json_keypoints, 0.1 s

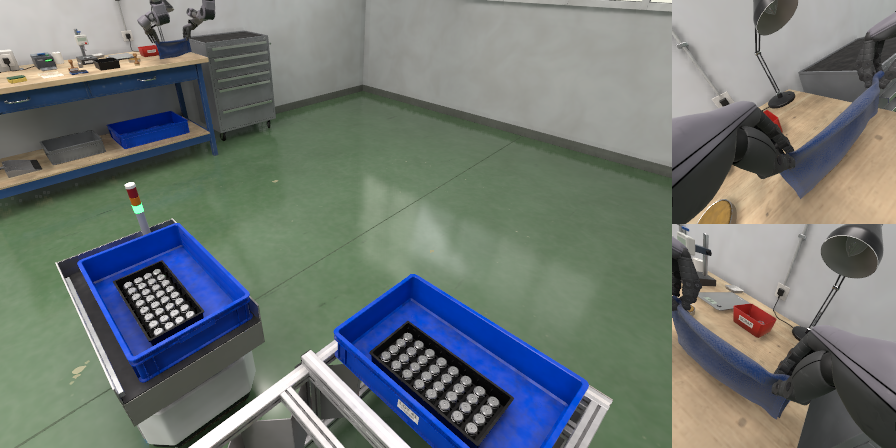R 545 -115 534, 10 29 -95, 94 30 19, 6, tips 15 36 125, 21 56 127, 5 57 125, -11 48 122, -29 50 109. L 528 120 535, 11 -31 -94, -95 25 -20, 1, tips 15 -39 125, 21 -55 126, 5 -55 126, -12 -56 120, -28 -48 110. Base. Camera -3012 1079 1046, 65 -51 -56, -62 -78 0
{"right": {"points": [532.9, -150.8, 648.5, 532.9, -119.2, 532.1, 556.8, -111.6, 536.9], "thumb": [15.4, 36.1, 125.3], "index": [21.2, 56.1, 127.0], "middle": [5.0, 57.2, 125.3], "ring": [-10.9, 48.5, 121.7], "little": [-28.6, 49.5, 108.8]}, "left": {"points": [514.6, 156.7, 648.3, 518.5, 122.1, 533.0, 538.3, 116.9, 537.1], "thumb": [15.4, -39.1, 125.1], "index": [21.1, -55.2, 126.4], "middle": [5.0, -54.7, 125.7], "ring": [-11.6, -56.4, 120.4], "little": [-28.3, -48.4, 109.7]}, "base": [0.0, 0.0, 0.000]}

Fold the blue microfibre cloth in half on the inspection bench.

{"right": {"points": [554.0, -150.6, 664.4, 559.5, -118.9, 548.3, 578.3, -113.4, 552.5], "thumb": [17.4, 62.6, 114.7], "index": [20.2, 37.8, 119.8], "middle": [5.0, 51.0, 122.7], "ring": [-11.1, 45.7, 119.9], "little": [-29.0, 50.3, 109.2]}, "left": {"points": [544.3, 154.2, 664.7, 551.0, 121.3, 549.1, 569.8, 116.2, 553.3], "thumb": [17.5, -65.7, 113.6], "index": [20.1, -39.6, 120.1], "middle": [5.0, -46.9, 122.2], "ring": [-11.8, -56.7, 120.8], "little": [-28.6, -48.7, 109.7]}}
